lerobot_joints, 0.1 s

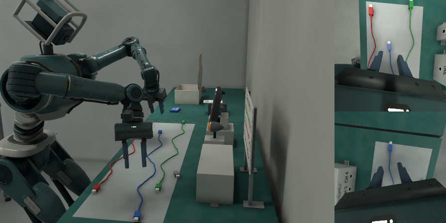R joints 116 58 -124 103 -102 85 -68, 484 -393 127, 14 -39 -91, -93 -36 1, 40. L joints 120 44 -126 117 89 -88 145, 419 275 126, 8 41 -91, 98 -20 0, 40. Torso joints 290. Base. Camera 734 -1318 519, -16 96 -24, 99 16 -1
{"right_j1.pos": 115.9, "right_j2.pos": 57.9, "right_j3.pos": -123.6, "right_j4.pos": 102.5, "right_j5.pos": -102.0, "right_j6.pos": 85.4, "right_j7.pos": -68.0, "right_grip.pos": 36, "left_j1.pos": 119.6, "left_j2.pos": 44.0, "left_j3.pos": -125.9, "left_j4.pos": 116.6, "left_j5.pos": 88.6, "left_j6.pos": -88.3, "left_j7.pos": 145.0, "left_grip.pos": 37, "t1.pos": 290.1, "forward.pos": 0.0, "left.pos": 0.0, "turn_left.pos": 0.0}

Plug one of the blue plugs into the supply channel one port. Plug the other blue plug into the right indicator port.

{"right_j1.pos": 111.0, "right_j2.pos": 57.3, "right_j3.pos": -125.0, "right_j4.pos": 96.3, "right_j5.pos": -106.1, "right_j6.pos": 83.6, "right_j7.pos": -64.0, "right_grip.pos": 36, "left_j1.pos": 112.9, "left_j2.pos": 43.6, "left_j3.pos": -125.0, "left_j4.pos": 113.1, "left_j5.pos": 85.1, "left_j6.pos": -90.6, "left_j7.pos": 152.6, "left_grip.pos": 37, "t1.pos": 291.9, "forward.pos": -0.1, "left.pos": -0.1, "turn_left.pos": 0.0}
